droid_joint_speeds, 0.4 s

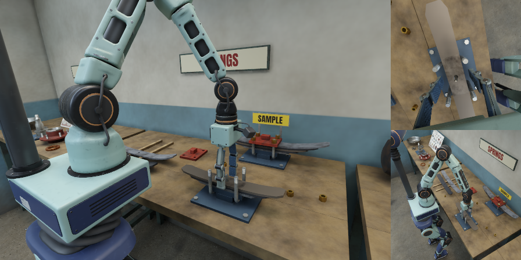R joints 12 27 -30 130 29 29 -154, 309 -225 87, -1 0 -100, -100 1 1, 75. Torso joints 380. Base. Camera -233 -484 431, 79 54 -29, 55 -83 -6

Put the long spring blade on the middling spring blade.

[-0.08, -0.10, -0.09, -0.01, -0.11, 0.09, 0.10, 0.46, 0.000, 0.000, 0.000, 0.000]
